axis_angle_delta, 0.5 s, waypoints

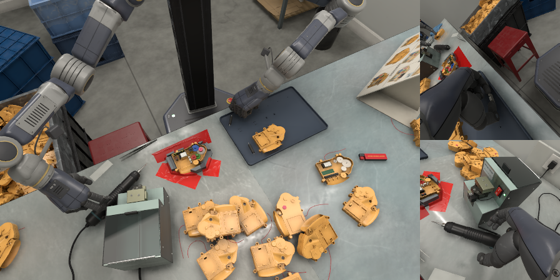R 562 -435 82, -23 20 -95, 85 51 -10, 60, tips 15 10 124, 23 84 125, 6 85 125, -10 40 66, -21 39 60. L 383 64 9, 0 2 -100, 6 100 2, 9, tips 18 -29 107, 18 -63 109, 7 -43 75, -10 -40 66, -21 -39 60. Base. Camera 883 -178 738, -50 11 -86, 28 96 -4

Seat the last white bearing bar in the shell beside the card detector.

right position: 0.0 0.0 0.0; gripper: 6.0; thumb: 0.0 0.0 0.0; index: 0.1 0.1 0.0; middle: 0.0 0.0 0.0; ring: 0.0 0.0 0.0; little: 0.0 0.0 0.0
left position: 0.0 0.0 0.0; gripper: 0.0; thumb: 0.0 -0.5 -0.3; index: 0.1 0.5 -0.3; middle: 0.0 0.0 -0.5; ring: 0.0 0.0 -0.5; little: 0.1 0.0 -0.4
base: 0.0 0.0 0.0
